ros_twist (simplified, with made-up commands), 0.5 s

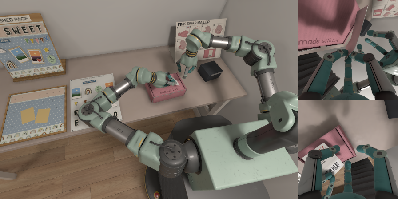R 532 -23 147, 1 -5 -100, -78 -63 2, 49, tips 0 -32 147, 28 16 146, -28 16 147. L 472 70 144, 13 -84 -53, 89 -13 43, 0, tips 0 7 146, 8 -3 147, -6 -3 146. Base. Camera -29 343 822, 51 -15 -85, -18 -98 7

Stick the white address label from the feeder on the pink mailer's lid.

right_twist: {linear: {x: 0.000, y: 0.000, z: -0.001}, angular: {x: -0.01, y: 0.00, z: 0.00}}
right_gripper: {position: 0.050}
right_thumb: {thumb_x: 0.000, thumb_y: 0.000, thumb_z: 0.000}
right_index: {index_x: 0.000, index_y: 0.000, index_z: 0.000}
right_middle: {middle_x: 0.000, middle_y: 0.000, middle_z: 0.000}
left_twist: {linear: {x: 0.001, y: 0.000, z: -0.002}, angular: {x: 0.00, y: 0.00, z: 0.00}}
left_gripper: {position: 0.000}
left_thumb: {thumb_x: 0.000, thumb_y: 0.000, thumb_z: 0.000}
left_index: {index_x: 0.000, index_y: 0.000, index_z: 0.000}
left_middle: {middle_x: 0.000, middle_y: 0.000, middle_z: 0.000}
cmd_vel: {linear: {x: 0.000, y: 0.000}, angular: {z: 0.000}}
